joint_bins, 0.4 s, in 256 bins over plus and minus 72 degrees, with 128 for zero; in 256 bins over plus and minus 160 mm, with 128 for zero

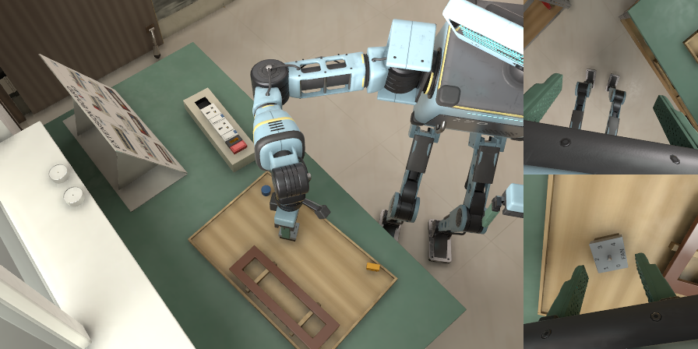R joints 111 77 -74 104 -91 96 118, 465 -462 80, 0 -1 -100, 100 -3 0, 58. L joints 148 15 -88 91 -65 97 -102, 462 17 260, 0 0 -100, 0 -100 0, 110. Torso joints 339. Base. Camera 1002 -358 1204, -50 -16 -85, -23 97 -4

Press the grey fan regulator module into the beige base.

121 129 126 130 125 120 129 134 128 128 128 128 128 128 128 255 128 128 128 128
